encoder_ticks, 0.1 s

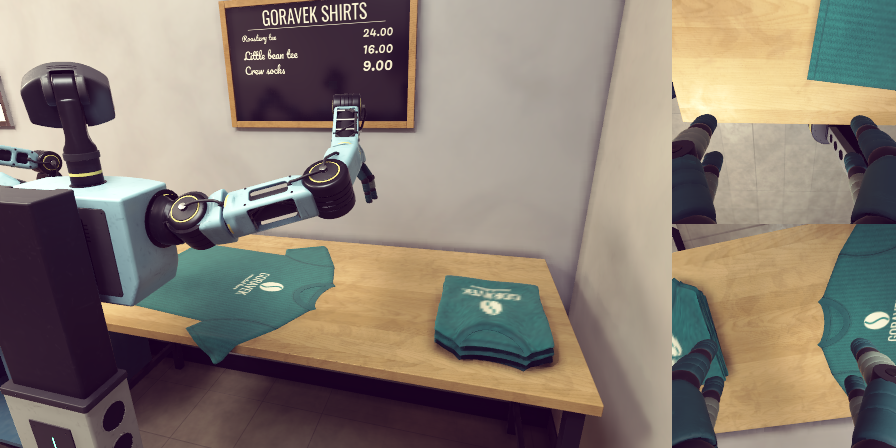R joints 133 75 -106 88 100 -115 -67, 419 -462 371, 0 0 -100, 17 99 0, 112, tips 19 -64 131, 19 64 131, -19 64 131, -19 -64 131. L joints 29 128 -35 128 -63 70 -77, 305 422 235, 0 0 -100, 0 -100 0, 112, tips 19 64 131, 19 -64 131, -19 -64 131, -19 64 131. Torso joints 711. Base. Camera -613 -737 668, 90 27 -34, 28 -96 -3
3557,2906,838,3045,3182,735,1281,112,19,-64,131,19,64,131,-19,64,131,-19,-64,131,2373,3509,1647,3508,1330,2843,1168,112,19,64,131,19,-64,131,-19,-64,131,-19,64,131,711,0,0,2048

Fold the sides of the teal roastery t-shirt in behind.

3552,2914,838,3063,3183,741,1269,91,19,-53,131,19,54,131,-19,54,131,-19,-54,131,2359,3503,1656,3508,1326,2838,1194,90,19,53,131,19,-52,131,-19,-52,131,-19,52,131,711,0,0,2048
